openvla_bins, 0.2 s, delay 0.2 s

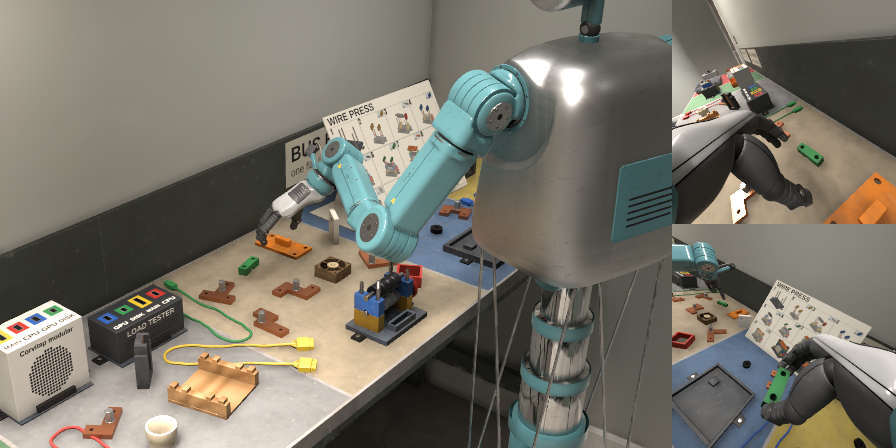R 438 -198 2172, -19 97 12, -88 -22 42, 54, tips 15 12 124, 24 81 125, 6 81 125. L -126 16 2012, -29 69 66, 72 -31 63, 76, tips 15 -1 125, 23 -92 126, 6 -92 126. Base. Camera 1002, 1 -90 -44

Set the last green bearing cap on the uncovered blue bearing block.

128 128 128 128 128 128 104 128 128 128 128 128 128 128 128 128 116 134 129 127 107 116 201 128 128 128 128 128 128 128 128 128 128 128 128
